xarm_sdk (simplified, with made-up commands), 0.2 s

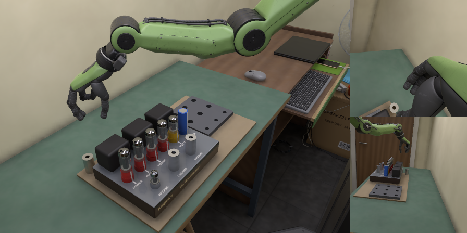R 715 -208 230, 1 7 -100, 97 -23 -1, 40, tips 15 19 125, 24 75 126, 6 74 125, -10 40 66. Base. Camera 635 435 653, -17 -80 -58, -98 21 -1
arm.set_servo_cartesian([715.1, -208.0, 230.4, -179.5, -4.2, 76.5])
arm.set_gripper_position(357)
arm.move_thumb(15.4, 18.9, 124.5)
arm.move_index(23.7, 74.5, 125.5)
arm.move_middle(6.0, 73.9, 125.1)
arm.move_ring(-9.9, 40.3, 65.9)
base.move(0.0, 0.0, 0.0)

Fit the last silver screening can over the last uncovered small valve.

arm.set_servo_cartesian([742.5, -226.7, 239.3, -179.8, -5.2, 73.6])
arm.set_gripper_position(356)
arm.move_thumb(15.5, 18.9, 124.6)
arm.move_index(23.7, 75.1, 125.5)
arm.move_ring(-9.9, 39.7, 65.3)
